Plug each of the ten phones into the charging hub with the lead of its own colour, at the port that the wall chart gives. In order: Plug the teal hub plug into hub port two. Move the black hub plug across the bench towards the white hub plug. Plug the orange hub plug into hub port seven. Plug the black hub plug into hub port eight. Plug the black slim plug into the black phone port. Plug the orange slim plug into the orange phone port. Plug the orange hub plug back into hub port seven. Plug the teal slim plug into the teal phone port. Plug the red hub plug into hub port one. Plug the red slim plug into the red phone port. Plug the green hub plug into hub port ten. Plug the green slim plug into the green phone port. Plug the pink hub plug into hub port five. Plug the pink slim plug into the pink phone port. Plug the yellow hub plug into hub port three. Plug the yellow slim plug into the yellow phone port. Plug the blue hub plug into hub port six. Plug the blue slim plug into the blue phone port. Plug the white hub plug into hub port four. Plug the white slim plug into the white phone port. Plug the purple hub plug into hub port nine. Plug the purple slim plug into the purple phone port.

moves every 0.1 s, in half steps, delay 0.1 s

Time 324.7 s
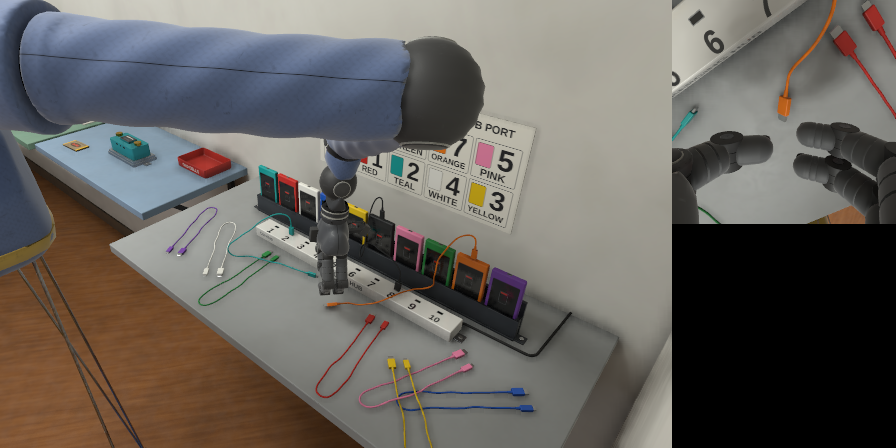C533 R498688472490599497523500403017t500479658i515519660m485519660e527546384

R521544507502510488500m500506500e498526515
R519554506503510490500e498534512
R514544503501508494500
R504530500
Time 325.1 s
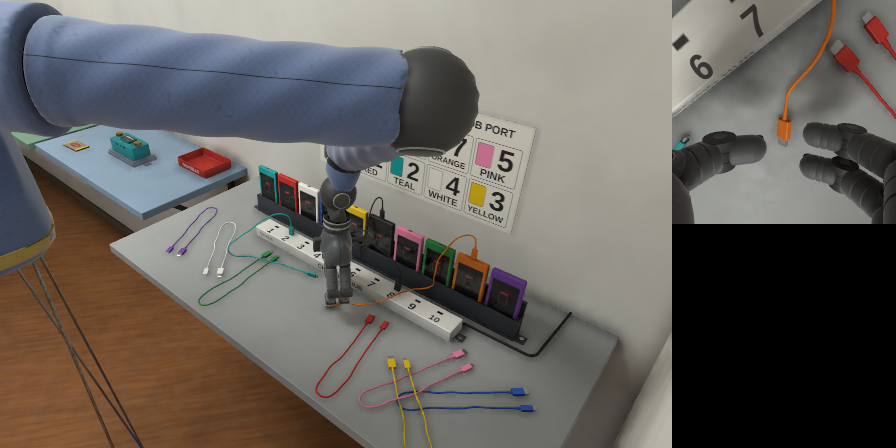C533 R503697473496600499517499401029t500474658i515525660m485525660e527550387

R498512499501500498500
R496502500
R497496501501500498500
hold
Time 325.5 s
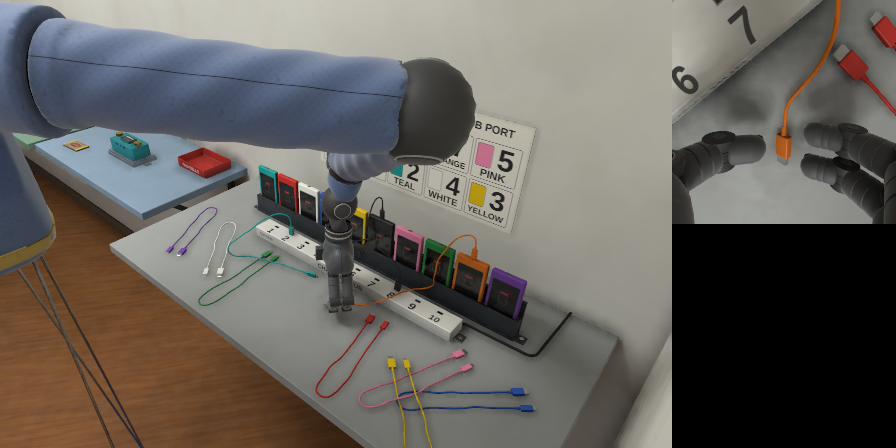C533 R504701473497600499516499401030t500473658i515525660m485526660e527552388

hold
R497496501
R496494503
R494494519497498494500
R491496534492498489500
